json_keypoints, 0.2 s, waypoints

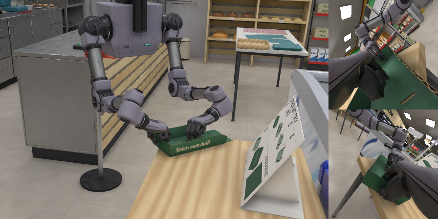R 512 -129 28, 1 24 -97, 6 97 24, 11, tips 15 40 122, 22 66 125, 5 66 124, -12 41 61, -27 38 55. L 532 16 14, 18 -46 -87, 11 89 -44, 0, tips 21 -44 80, 21 -49 125, 5 -43 74, -11 -40 66, -27 -38 60. Base. Camera 1658 -868 693, -78 51 -35, 54 84 3
{"right": {"points": [510.6, -157.3, 144.8, 510.6, -143.8, 24.6, 512.5, -114.1, 31.8], "thumb": [15.3, 40.2, 121.8], "index": [22.1, 65.6, 124.8], "middle": [5.0, 66.1, 124.4], "ring": [-11.5, 41.0, 60.8], "little": [-27.2, 38.0, 55.2]}, "left": {"points": [510.7, 70.7, 118.6, 533.1, 24.7, 9.6, 530.8, 6.9, 18.4], "thumb": [21.2, -44.2, 80.5], "index": [20.5, -48.8, 125.0], "middle": [5.0, -43.4, 74.3], "ring": [-11.3, -39.8, 66.3], "little": [-27.0, -37.6, 59.7]}, "base": [0.0, 0.0, 0.000]}

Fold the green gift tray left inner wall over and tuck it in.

{"right": {"points": [510.4, -157.9, 144.7, 510.7, -139.1, 25.8, 512.0, -119.7, 30.5], "thumb": [17.4, 54.7, 116.5], "index": [21.1, 55.7, 122.4], "middle": [5.0, 56.7, 121.6], "ring": [-11.5, 41.4, 59.6], "little": [-27.2, 39.0, 54.2]}, "left": {"points": [509.7, 71.2, 117.1, 532.2, 25.3, 8.0, 529.9, 7.5, 16.9], "thumb": [20.6, -44.0, 80.7], "index": [20.7, -51.4, 125.5], "middle": [5.0, -43.4, 74.6], "ring": [-11.2, -39.8, 66.2], "little": [-27.0, -37.7, 59.6]}, "base": [-0.1, 0.0, 0.000]}
